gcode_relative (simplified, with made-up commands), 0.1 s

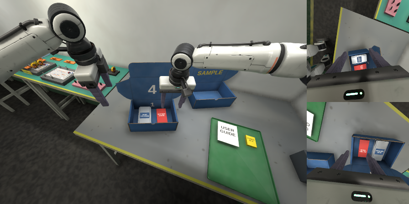R 512 -89 152, 15 0 -99, 1 100 0, 72. L 498 191 242, 18 0 -98, 98 6 18, 90. Base. Head 0 47. Camera 150 0 562, 68 0 -73, -1 -100 0

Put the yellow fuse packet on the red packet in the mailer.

T1 G91 G1 X-7.9 Y-26.3 Z-0.8 A0.0 B0.0 C-1.3 S71.6
